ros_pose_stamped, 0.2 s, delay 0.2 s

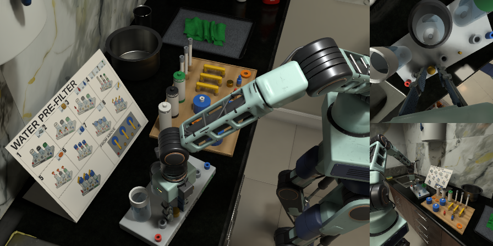R 493 318 60, 0 -1 -100, -60 -80 1, 34. Base. Camera 370 883 1082, 11 -65 -75, -98 -17 0
pose: {position: {x: 0.4932, y: 0.3180, z: 0.0600}, orientation: {x: 0.948, y: -0.318, z: 0.000, w: 0.003}}
gripper: {position: 0.0336}
base: {forward: 0.0000, left: 0.0000, turn_left: 0.000}

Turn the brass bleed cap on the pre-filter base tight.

pose: {position: {x: 0.4931, y: 0.3172, z: 0.0598}, orientation: {x: 0.994, y: 0.107, z: -0.003, w: 0.000}}
